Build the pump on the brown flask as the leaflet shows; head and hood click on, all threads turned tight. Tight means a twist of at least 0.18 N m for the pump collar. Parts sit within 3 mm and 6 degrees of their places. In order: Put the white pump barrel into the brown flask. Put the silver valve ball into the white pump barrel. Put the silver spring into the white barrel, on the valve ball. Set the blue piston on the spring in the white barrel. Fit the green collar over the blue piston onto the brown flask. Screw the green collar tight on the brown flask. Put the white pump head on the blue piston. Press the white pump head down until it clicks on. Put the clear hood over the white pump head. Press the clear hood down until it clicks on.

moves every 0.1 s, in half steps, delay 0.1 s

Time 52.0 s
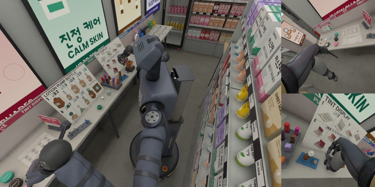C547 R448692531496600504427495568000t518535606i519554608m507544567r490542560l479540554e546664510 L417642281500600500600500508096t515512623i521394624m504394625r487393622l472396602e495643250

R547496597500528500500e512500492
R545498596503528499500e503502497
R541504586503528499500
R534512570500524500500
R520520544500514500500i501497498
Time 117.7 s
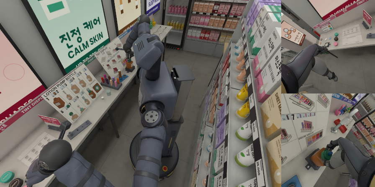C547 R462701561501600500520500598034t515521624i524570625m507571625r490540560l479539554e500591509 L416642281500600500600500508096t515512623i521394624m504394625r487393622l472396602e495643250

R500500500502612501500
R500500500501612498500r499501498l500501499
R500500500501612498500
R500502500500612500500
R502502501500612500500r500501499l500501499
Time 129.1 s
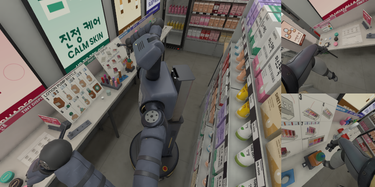C547 R462689561501600499486501599040t515520624i524574625m506574626r490540566l479539560e527596509 L417642281500600500600500508096t515512623i521394624m504394625r487393622l472396602e495643250

Re541556515
Re536556513
Re532558512
Re530560511
Re526560510
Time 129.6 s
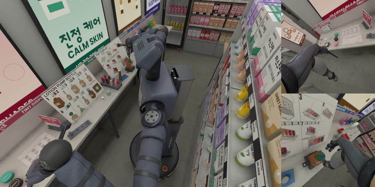C547 R462689561501600499486501599040t515520624i524574625m506574626r490540566l479539560e537611512 L417642281500600500600500508096t515512623i521394624m504394625r487393622l472396602e495643250

R500500500e522562508
Re519562507
Re515560506
Re509562505
Re509566503
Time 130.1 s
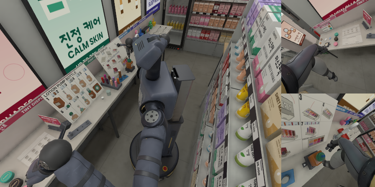C547 R462689561501600500486501599040t515520624i524574625m506574626r490540566l479539560e543627514 L417642281500600500600500508096t515512623i521394624m504394625r487393622l472396602e495643250

Re506562502
R500500500e502560501 Le497504501
Re496564500
Re496562499
Re493562497
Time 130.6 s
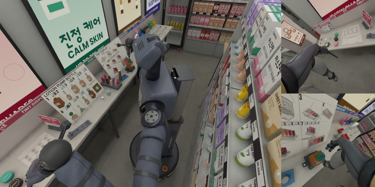C547 R462689561501600499486501599040t515520624i524574625m506574626r490540566l479539560e544644515 L417642281500600500600500508096t515512623i521394624m504394625r487393622l472396602e495643250

Re491558497
hold
hold
hold
R500478500500496500500e500502500
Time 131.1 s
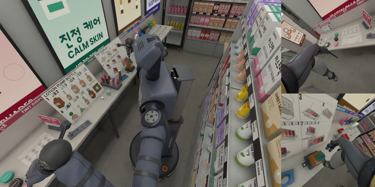C547 R462689561501600500486501599040t515520624i524574625m506574626r490540566l479539560e542655514 L417642281500600500600500508096t515512623i521394624m504394625r487393622l472396602e495643250

R498462495500490500500e500502500
R482466463500482500500e497502501
R465482429500478500500e494496504
R455498409500476500500e492496505
R451510403500476500500e486500508
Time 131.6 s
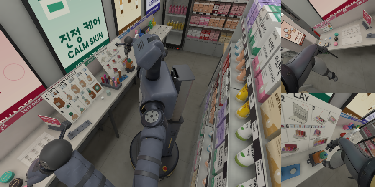C547 R457682551501600500472500596040t515520624i524574625m506574626r490540566l479539560e541655515 L417642281500600500600500508096t515512623i521394624m504394625r487393622l472396602e495643250

R450514400498476499500e476498512
R452514401498478499500e470492517
R452512401497478501500e461490518
R452512401497480501500e452490520
R452510401500486500500e433482526
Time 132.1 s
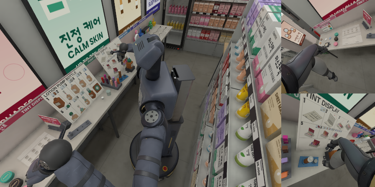C547 R444686524501600500453501588040t515520624i524574625m506574626r490540566l479539560e534653518 L417642281500600500600500508096t515512623i521394624m504394625r487393622l472396602e495643250

R452512401500490500500e417474527
R450514400e403472526
R451516403
R451518403498504499500
R452522401498508499500
